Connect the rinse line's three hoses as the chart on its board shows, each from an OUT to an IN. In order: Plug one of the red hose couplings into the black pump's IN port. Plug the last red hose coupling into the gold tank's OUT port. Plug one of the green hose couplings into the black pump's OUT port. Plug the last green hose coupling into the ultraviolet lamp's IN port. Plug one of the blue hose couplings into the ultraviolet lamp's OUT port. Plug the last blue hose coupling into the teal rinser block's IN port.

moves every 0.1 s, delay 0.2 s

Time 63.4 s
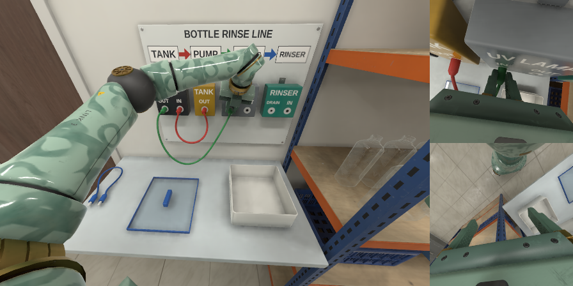C534 R563532262500600500412500548110e614502219 L512557392490583554599515496017e454522331 E529534

hold
hold
hold
hold
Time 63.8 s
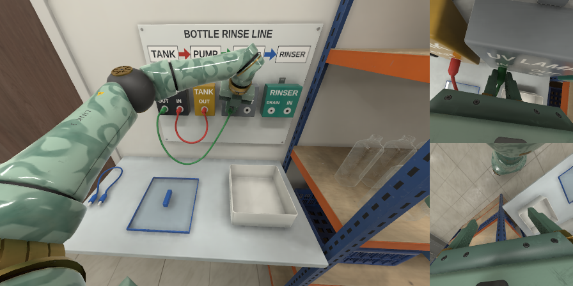C534 R563532262500600500412500548110e614502218 L512557392490583554599515496017e453522331 E529534

L499500499500500500500
L500500500
L500498497
L500495492
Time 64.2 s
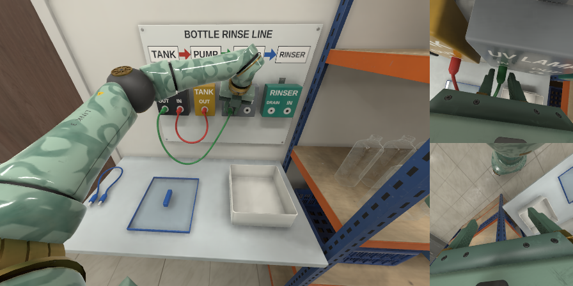C534 R563532262500600501412500548110e614502219 L512557391490583554599515496029e453522332 E529534

L498489485500499499500
L496482477499497498500
L490476471498493496500
L481472466498488492500
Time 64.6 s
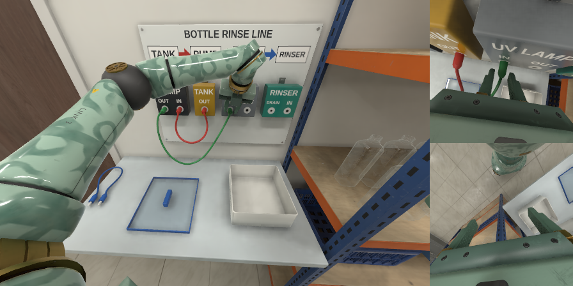C534 R563532262500600500412500548110e614502219 L512554387490584554599514497029e452520331 E529534

L470471464497483489500
L460474465497479488500
L453480470497478487500
L448487474497477486500e449497489
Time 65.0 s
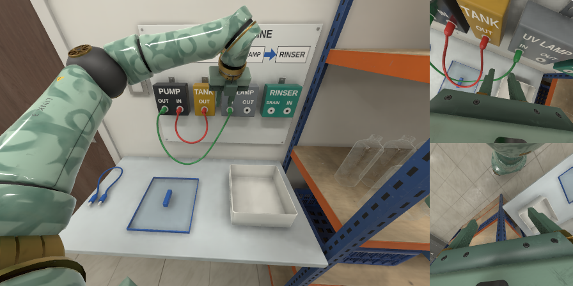C534 R563532262500600500412500548110e614502219 L502543372491586550599501516029e441513329 E529534

L445494478498475486500
L443500482498474486500
L441506485498473485500
L441511489499473485500
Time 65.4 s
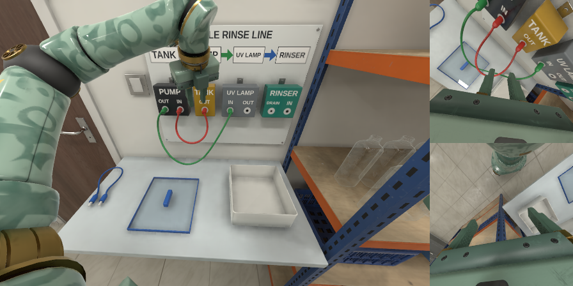C534 R563533262500600501412500548110e614502219 L480539362493589545585482549029e420512325 E529534

L441515492499473485500
L442518494498472484500
L442520495497472484500
L443523497496472485500
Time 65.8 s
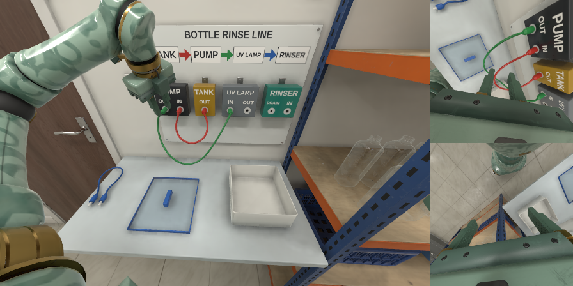C534 R563533262500600500412500548110e614502219 L455544357498591542553466577029e397524316 E529534

L445525498495472486500
L445527499494472486500
L446529499493473487500
L448530500491474488500
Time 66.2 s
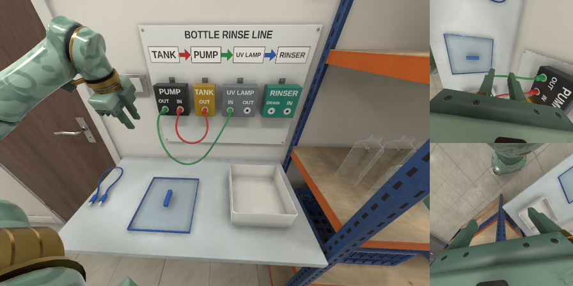C534 R563533262500600500412500548110e614502219 L430555356503593536508464593029e380539301 E529534

L449532501489474490500
L449534501487474492500e493514481
L450535500486474494500e496510488
L452536501484475495500e499505496
